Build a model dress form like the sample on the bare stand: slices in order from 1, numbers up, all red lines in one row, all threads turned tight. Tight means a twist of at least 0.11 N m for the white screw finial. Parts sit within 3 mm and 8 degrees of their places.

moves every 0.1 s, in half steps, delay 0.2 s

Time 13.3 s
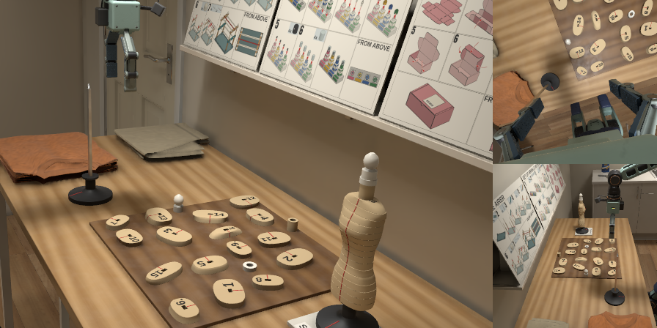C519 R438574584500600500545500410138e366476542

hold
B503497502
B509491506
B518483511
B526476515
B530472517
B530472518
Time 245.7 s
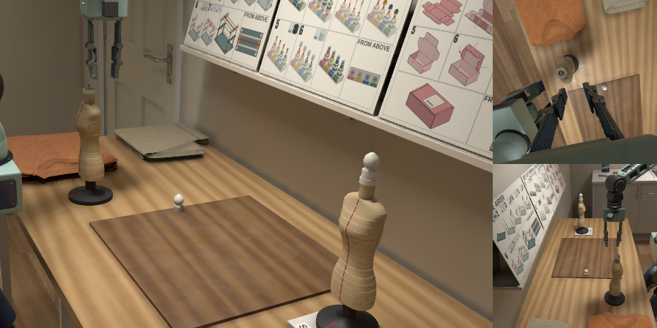C519 R428573609499600501583501556039e389476537

R581586475500482497500
R576594479500484497500
R573598482500486497500
R570602484502488499500
R564600487502490499500e566538539
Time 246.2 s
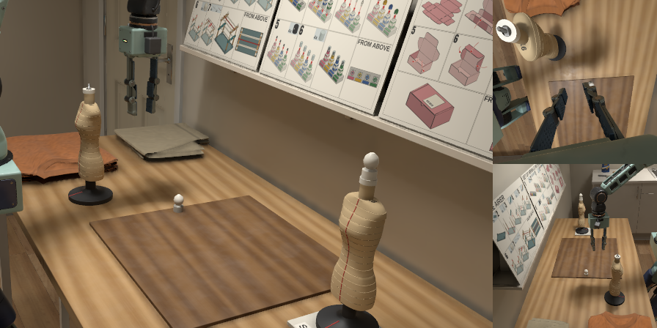C519 R451596603499600499572501569039e406481546

R558598489500492497500
R550588495500494497500
R543574496502496499500
R534558498
R521538501
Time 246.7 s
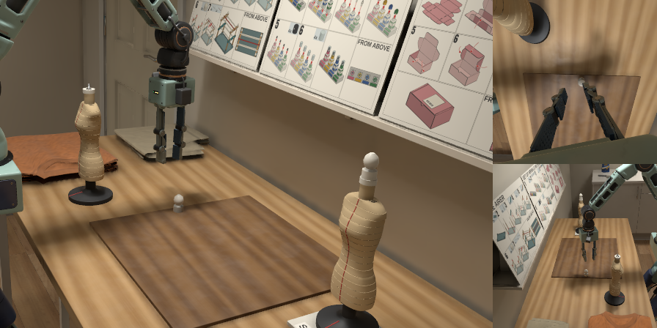C519 R467622599499600499566502575039e424492555

R511520501
R506510501
hold
hold
hold
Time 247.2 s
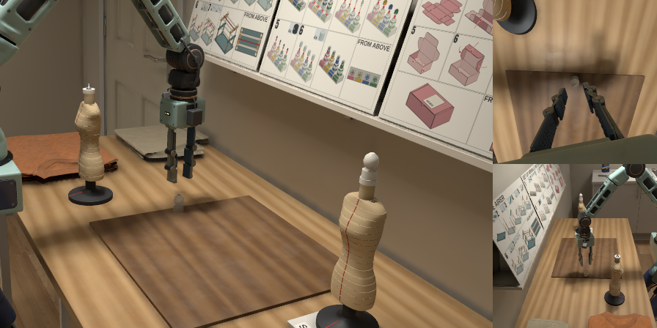C519 R471629599499600500566501575039e428496557

R500504500
R500512500
R498528501
R498542501
R500548500
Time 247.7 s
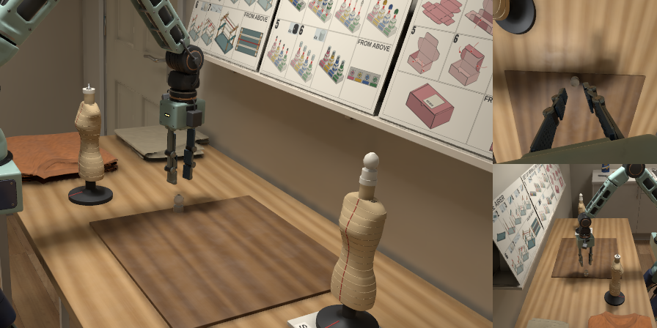C519 R471631599499600500566501575039e429497558

R500552500
R500548500
R500542500
R500532500
R500524500
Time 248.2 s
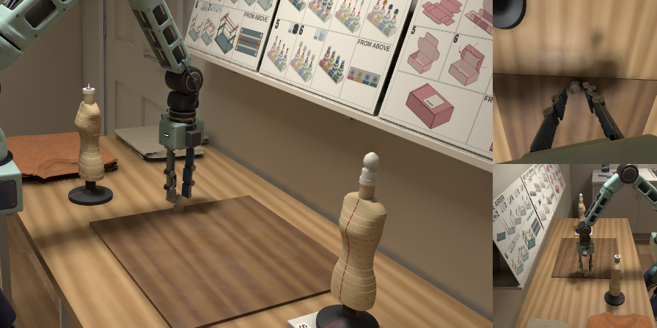C519 R471644599499600500566501575039e435504562

R500512500
R500506500
hold
R500500500
R500500500502500499480
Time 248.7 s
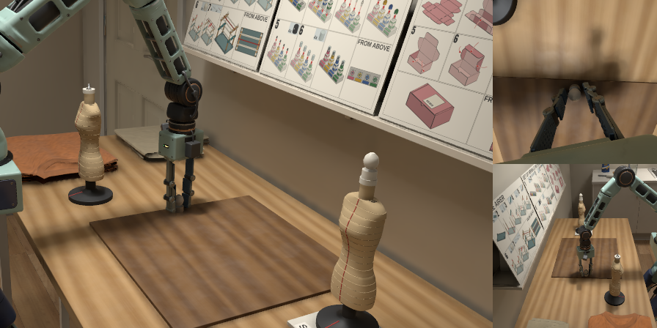C519 R471649599499600500566501575039e436507563

hold
hold
hold
hold
hold
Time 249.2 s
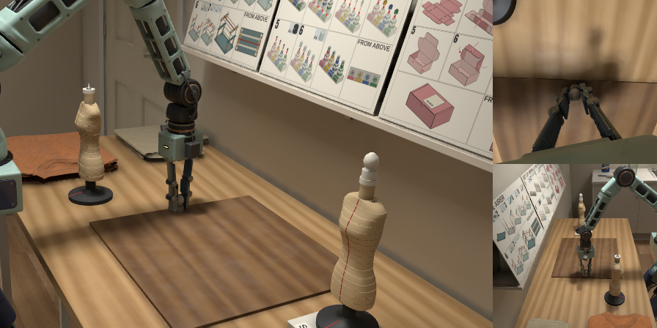C519 R471649599500600501566500575024e436506563

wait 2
R500492500
R498478501498498501500
R493448504498496501500
R487420506500494500500
R476396512500490500500
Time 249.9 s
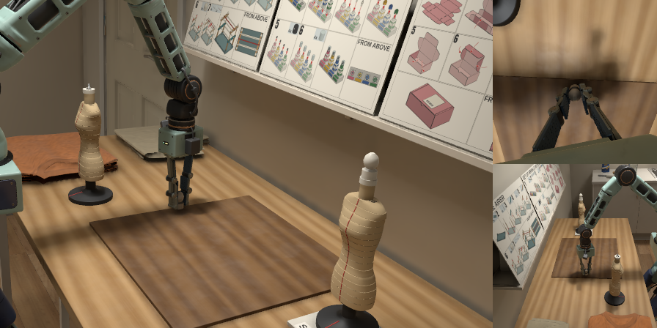C519 R471644600499600500565500576023e434503561

R467384514498484501500
R458382519498480501500
R452384521500476503500
R447386523500472503500
R442390524498470504500
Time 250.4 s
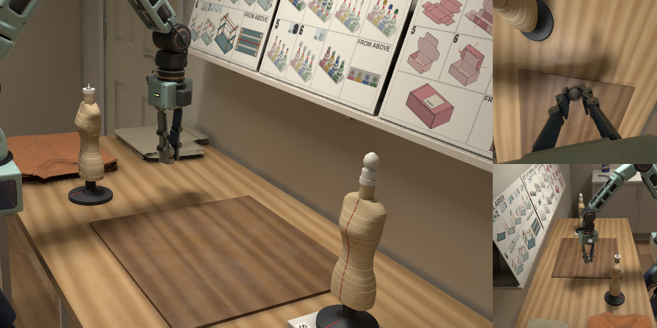C519 R461613604500600500552500585023e417487551

R433394526498468504500
R428400525501466504500
R418404526500460503500
R411416527500458503500
R403430527498460501500
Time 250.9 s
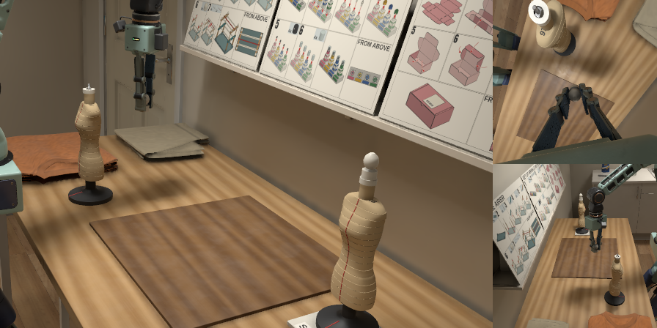C519 R443584611499600500523500597023e400479542

R400446523498464501500
R407472516500472500500
R425494510500484500500
R445506506
R461512503500498500500
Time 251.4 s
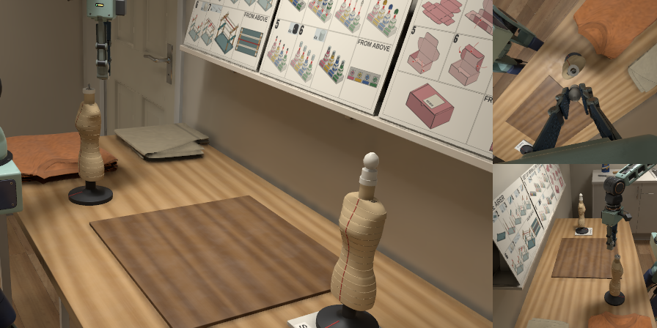C519 R418572616500600499494501600023e388476538

R480510501
R490504500
hold
hold
hold
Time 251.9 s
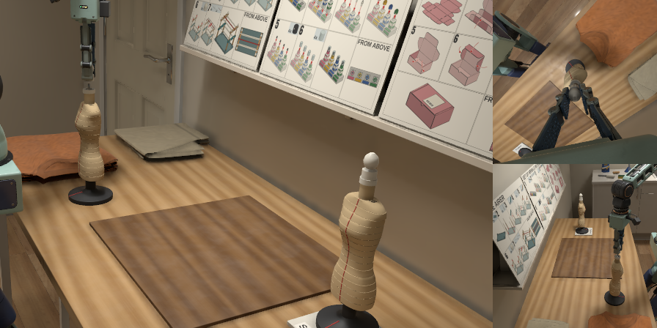C519 R413574616500600499494501600023e387476537

R502504499
R500508500
R501510502
R501510502
R500508500
R500506500501500502500
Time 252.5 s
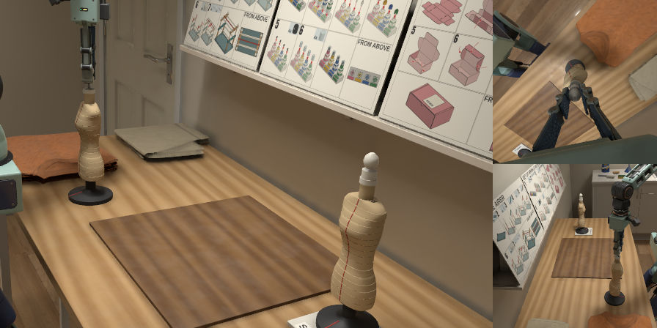C519 R413576616500600499494501600023e388476538

R500508500
R500508500
R500506500
hold
hold
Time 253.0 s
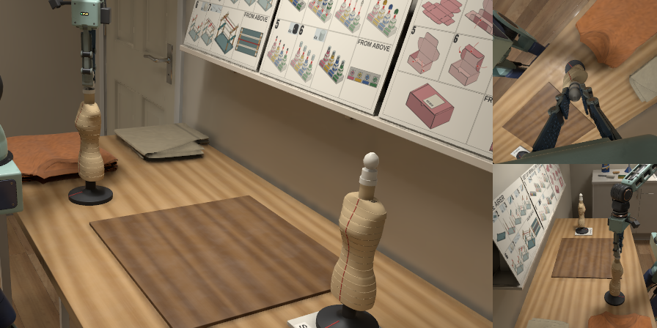C519 R413578617499600500494500600023e388476538

R500502500500528500500
R500502500499558498500
R500502500499582498500
R500502500500600500500
R500502500500608500500
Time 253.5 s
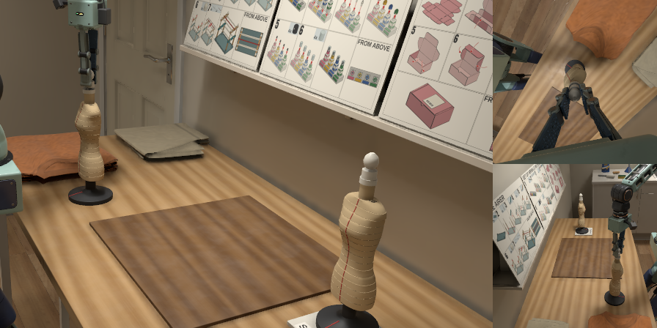C519 R413578617499600500531500595023e388476538

R500502500498608501500
R500502500498608501500
R500502500500608500500
R500502500498608501500
R500502500498606501500
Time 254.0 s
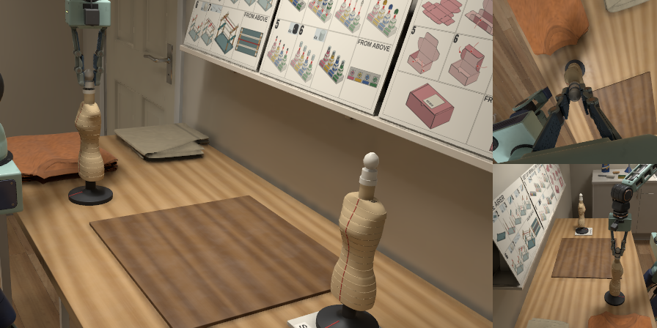C519 R413578617499600500597501523023e387476538

R500502500498610501500
R500502500500610500500
R500502500500608500500
R500502500498608501500
R500502500498608501500
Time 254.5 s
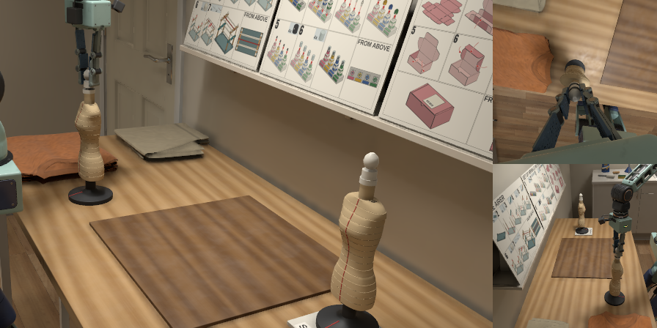C519 R413578617499600500570501429023e387476539

R500502500500610500500
R500502500500608500500
R500502500500608500500
R500500500500606500500
R500500500498608501500
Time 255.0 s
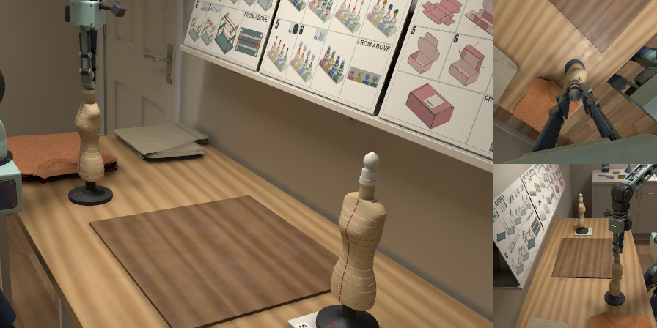C519 R413578617499600500475500403023e387476539

R500500500498608501500
R500500500497604500500
R500500500497596500500
R500500500498584501500
R499500498498570501500
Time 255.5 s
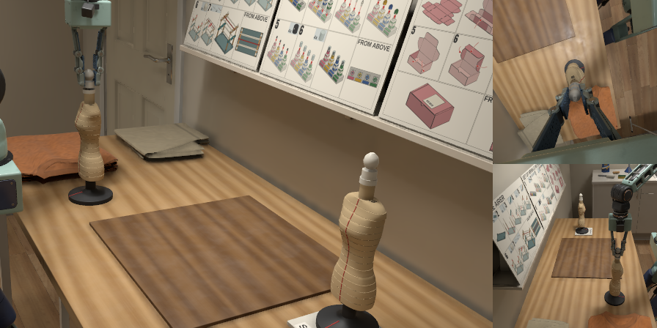C519 R413578617499600500405499467023e386476539

R499500498500556500512
R500500500500532500500
R500500500
hold
R500500500500496500500
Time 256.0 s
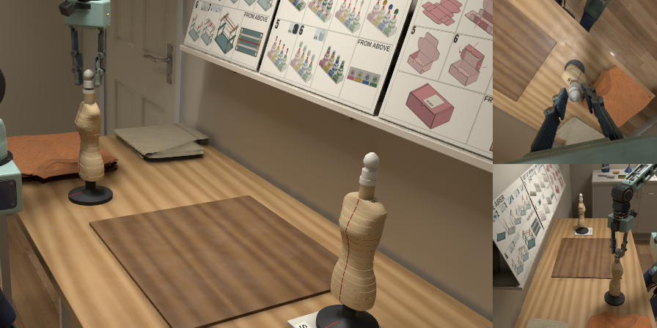C519 R413578616499600500400499509035e386476539

R500500500500472500500
R500500500500444500500
R500500500500418500500
R500500500500400500500
R500500500500394500500
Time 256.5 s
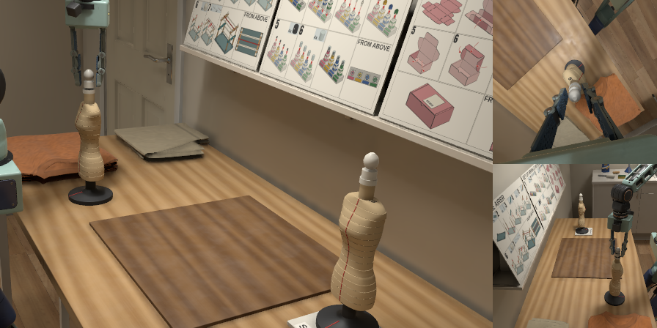C519 R413578616499600500405499470035e386476539

R500500500500392500500
R500500500501394502500
R500500500501392502500
R500500500500392500500
R500500500500392500500
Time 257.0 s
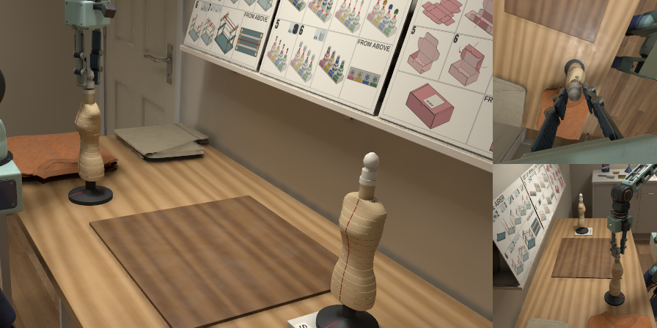C519 R413578616499600500475500403035e387476539

R500500500500392500500
R502500499500394500500
R500500500500394500500
R500500500500392500500
R500500500501390502500
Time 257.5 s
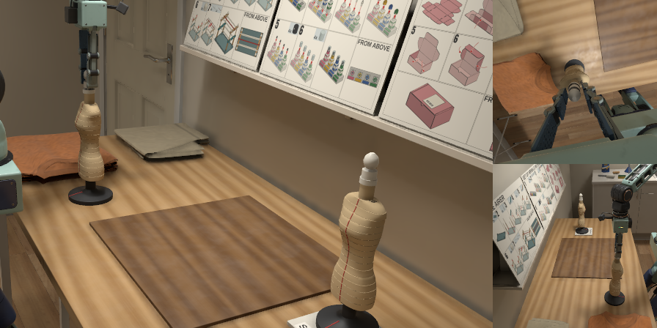C519 R413578616499600499569500428035e387476539

R500500500501392502500
R500500500500392500500
R500502500500394500500
R500500500500392500500
R500500500500390500500
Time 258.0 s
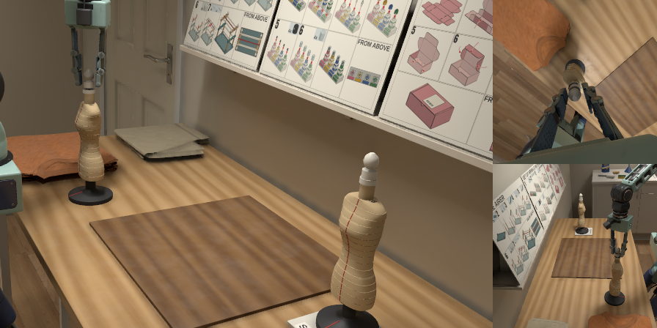C519 R413578616499600499598501522035e388476539

R500500500500394500500
R500500500501392502500
R500500500501392502500
R500500500502392499500
R500500500502390499500
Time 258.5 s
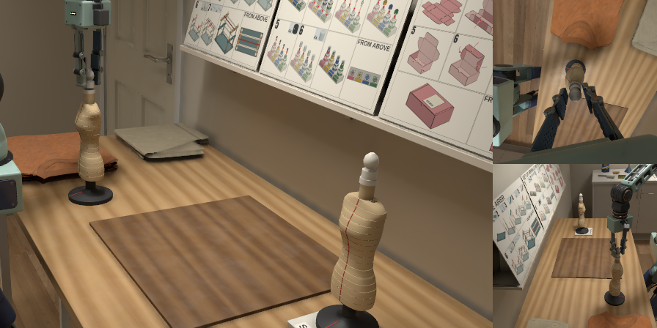C519 R413578616499600499532501595035e388476539

R500500500500392500500
R500500500500396500500
R500500500500396500500
R500500500500416500500
R500500500501438502500
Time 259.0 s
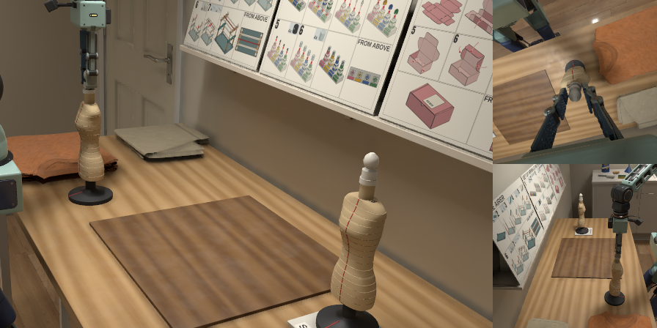C519 R413578616500600499437500577035e388476538

R500500500501462502500
R500500500500478500500
R500500500500490500500
hold
hold
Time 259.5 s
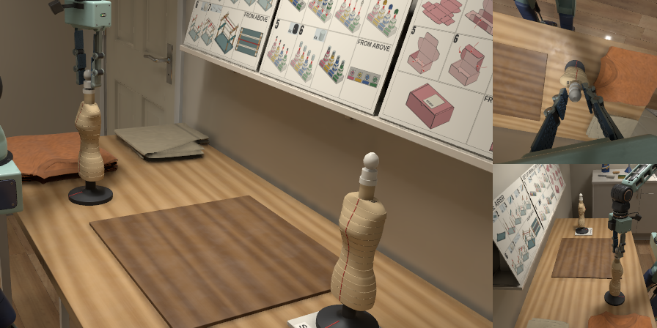C519 R413578616499600500414499551035e389476538

R500500500500500500484
hold
hold
hold
hold
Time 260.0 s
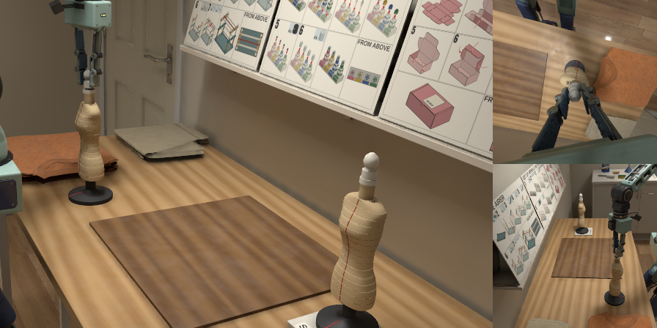C519 R413578616499600500414499551024e388476538

hold
R500500500500506500500
R500500500500528500500
R500500500500556500500
R500500500499582498500
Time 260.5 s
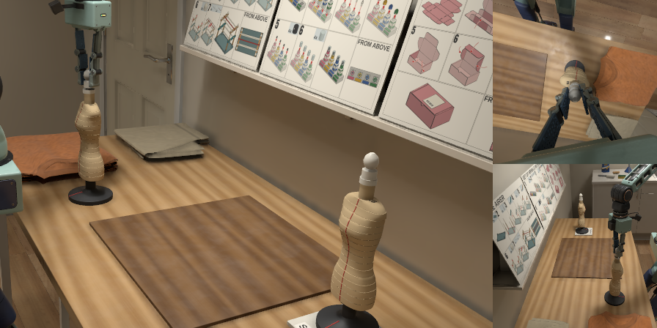C519 R413578616499600500419499558024e388476538

R500500500499600498500
R500500500500606500500
R502500499500608500500
R502500499497608500500
R502500499497608500500
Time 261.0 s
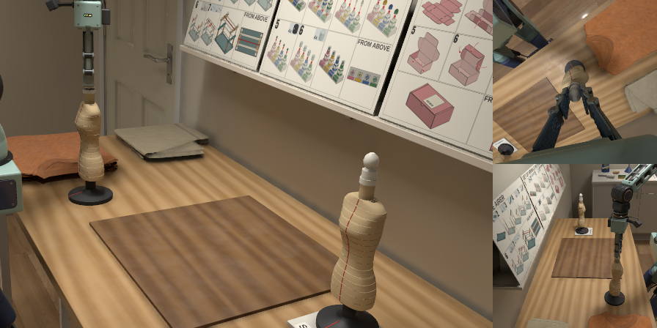C519 R413578617499600500495500600024e388476538

R502500499499608498500
R502500499500610500500
R502500499498610501500
R502500499498606501500
R500500497497606500500
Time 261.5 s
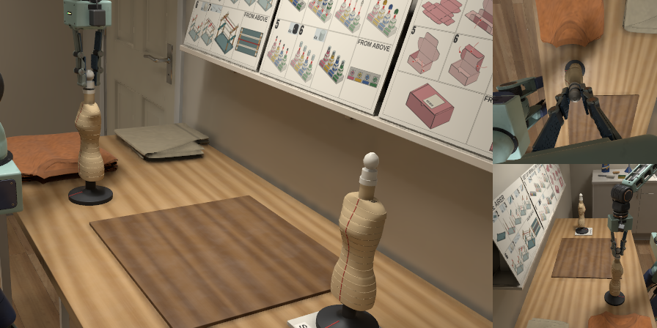C519 R413579617499600500584501555024e387476539

R500500497497608500500
R499500498500608500500
R500500497500608500500
R500500497500608500500
R499500498498608501500
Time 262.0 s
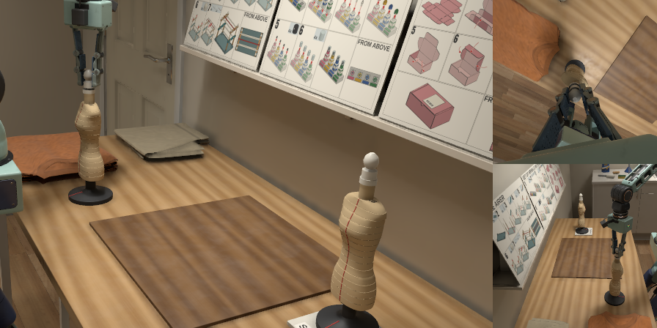C519 R413579617499600500591501458024e387476539

R499500498498608501500
R499500498498608501500
R499500498500610500500
R499500498500608500500
R499500498498608501500
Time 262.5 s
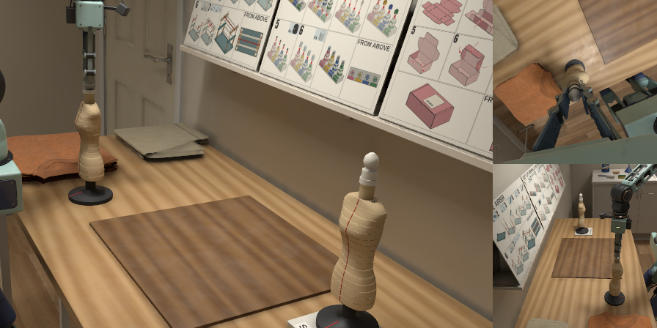C519 R413579617499600500511500401024e387476539

R499500498498608501500
R497500500497608500500
R497500500497606500500
R500500500500608500500
R500500500500604500500
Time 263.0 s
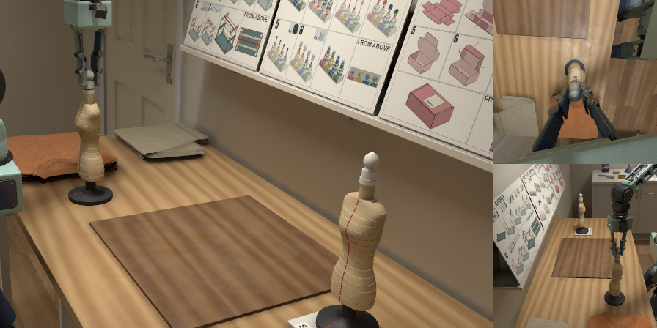C519 R413579616499600499420499439024e386476539

R500500500500584500500
R500500500500560500500
R500500500500540500500
R500500500500526500511
hold
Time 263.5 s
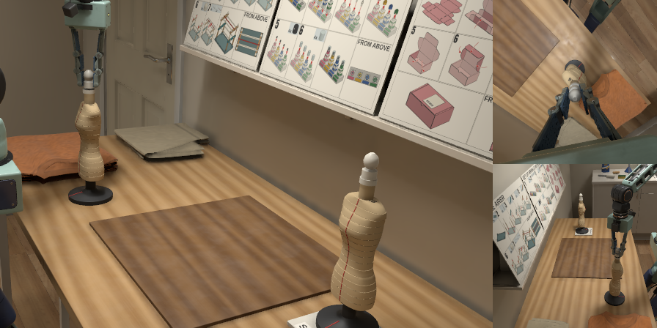C519 R413579616499600500400499505024e386476539

hold
R500500500500500500500
R500500500500496500500
R500500500500472500500
R500500500500444500500
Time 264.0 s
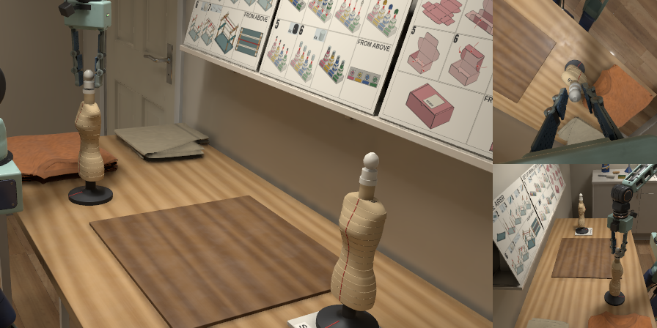C519 R413579616499600500400499509035e386476539

R500500500500420500500
R500500500500402500500
R500500500500392500500
R500500500500392500500
R500500500501392502500
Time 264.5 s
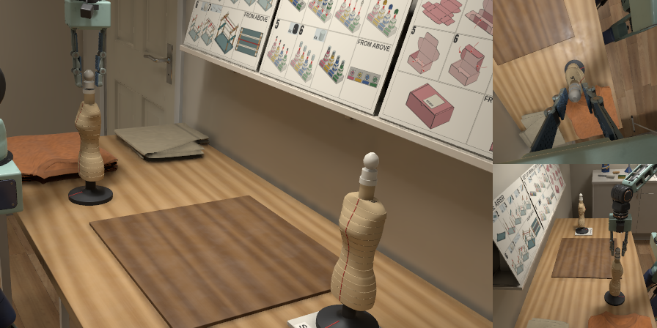C519 R413579616500600500423499437035e386476539

R500500500501392502500
R500500500500392500500
R500500500500394500500
R500500500500392500500
R500500500500392500500
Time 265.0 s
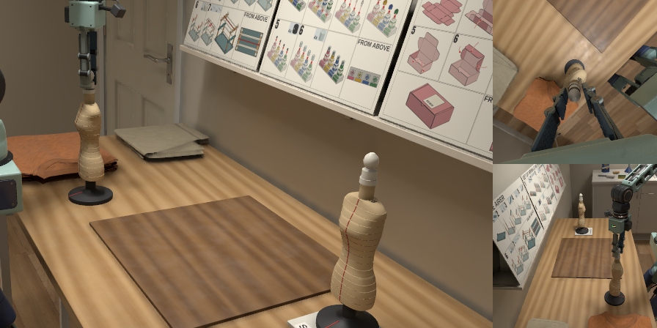C519 R413579616499600500514500401035e387476539

R500500500500394500500
R500500500500394500500
R500500500500392500500
R500500500501392502500
R500500500501392502500
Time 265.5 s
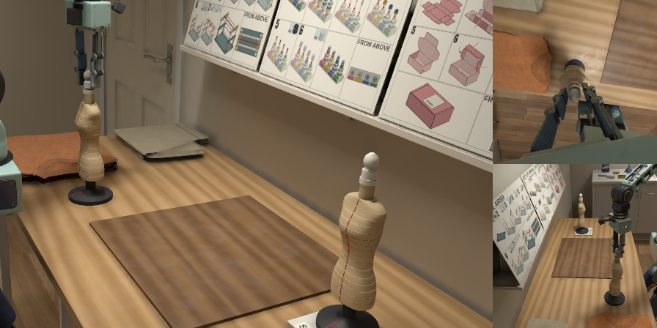C519 R413579616499600499592500460035e387476539

R500500500500392500500
R500500500500392500500
R500500500500392500500
R500500500500390500500
R500500500500392500500
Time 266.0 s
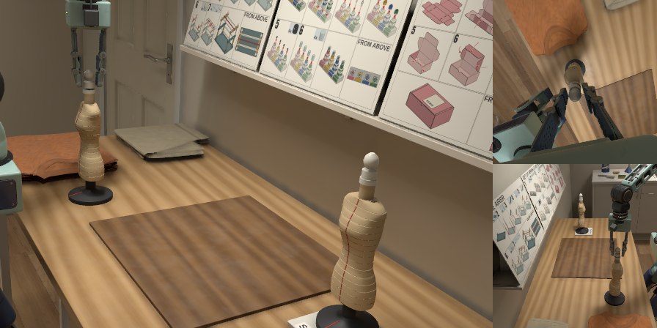C519 R413579616499600499582501558035e388476539

R501500502501392502500
R500500500501392502500
R500500500502392499500
R500500500502392499500
R500500500500392500500
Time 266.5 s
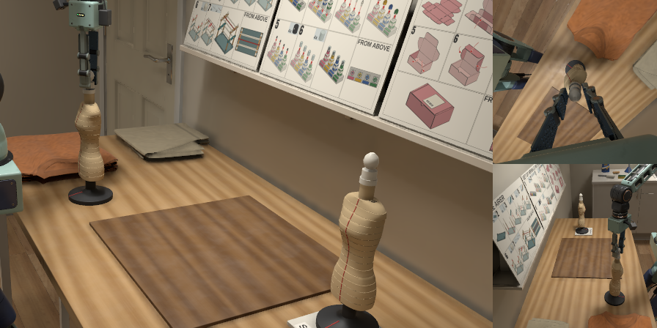C519 R413579616499600500493500600035e388476539

R500500500500396500500
R500500500500414500500
R500500500500438500500
R500500500501460502500
R500500500501476502500
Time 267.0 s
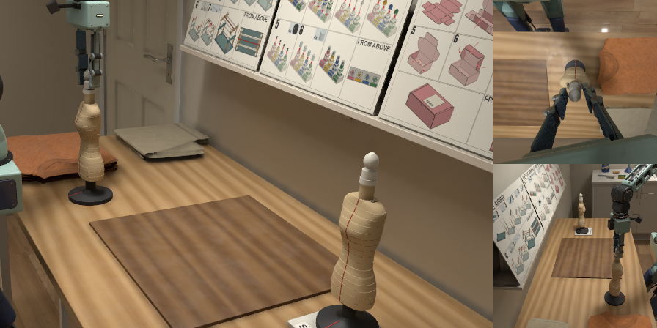C519 R413579616500600499420500560035e388476539

R500500500500488500500
R500500500
hold
hold
R500500500500500500484
hold
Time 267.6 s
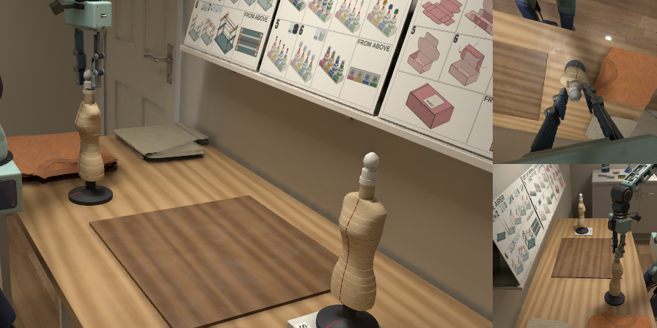C519 R413579616499600500414499551035e388476539

hold
hold
hold
hold
R500500500500516500500
R500500500500542500500
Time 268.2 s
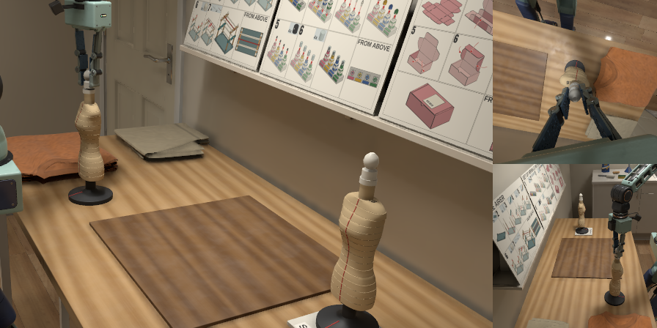C519 R413579616499600500414499551023e389476539

R500500500500568500500
R500500500500590500500
R500500500500604500500
R500500500499606498500
R500500500499592498500
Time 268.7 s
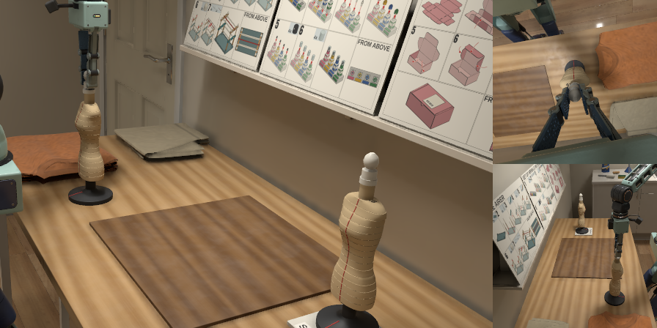C519 R413579617499600500456500590023e388476539

R502500499500564500500
R502500499500544500500
R500500500500536500500
R500500500498536501500
R502500499500536500500
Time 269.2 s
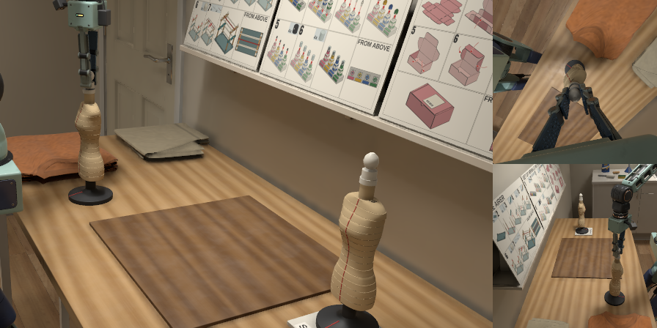C519 R413579617499600500521500598023e388476539

R502500499500550500500
R500500500498580501500
R500500500497600500500
R502500499500606500500
R502500499500610500500
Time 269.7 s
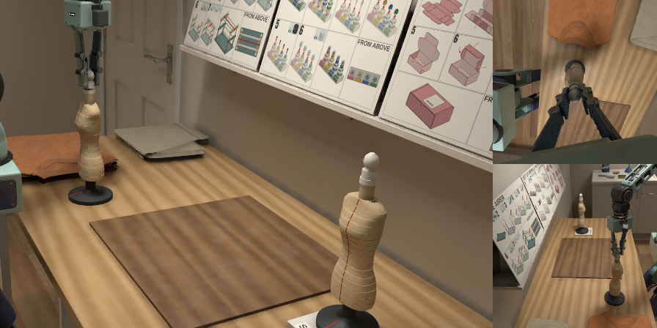C519 R413579617499600500570501572023e387476539

R500500500498610501500
R500500500498608501500
R499500498500608500500
R499500498500608500500
R499500498498608501500
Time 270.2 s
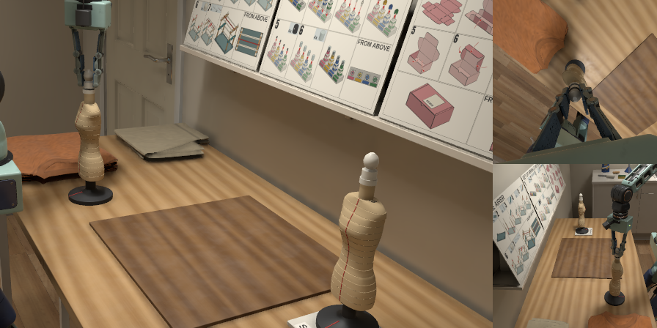C519 R413579617499600500597501477023e387476539

R499500498498610501500
R499500498498608501500
R499500498498606501500
R499500498498608501500
R499500498499608498500
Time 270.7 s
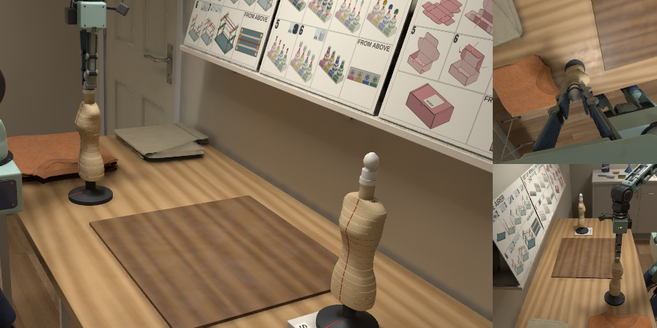C519 R413579617499600500531500405023e387476539

R499500498499608498500
R500500500498610501500
R500500500498610501500
R500500500500608500500
R500500500500606500500
